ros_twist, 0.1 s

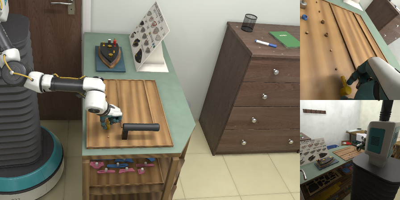R 482 -480 32, 0 1 -100, 77 64 1, 14, tips 15 26 124, 15 67 126, 7 44 75, -10 40 66, -22 39 60. Base. Camera 292 -1477 979, 27 74 -61, 96 -24 13

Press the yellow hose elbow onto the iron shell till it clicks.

twist: {linear: {x: -0.002, y: -0.004, z: -0.015}, angular: {x: 0.00, y: 0.00, z: 0.00}}
gripper: {position: 0.014}
thumb: {thumb_x: 0.000, thumb_y: 0.000, thumb_z: 0.000}
index: {index_x: 0.000, index_y: 0.000, index_z: 0.000}
middle: {middle_x: 0.000, middle_y: 0.000, middle_z: 0.000}
ring: {ring_x: 0.000, ring_y: 0.000, ring_z: 0.000}
little: {little_x: 0.000, little_y: 0.000, little_z: 0.000}
cmd_vel: {linear: {x: 0.000, y: 0.000}, angular: {z: 0.00}}
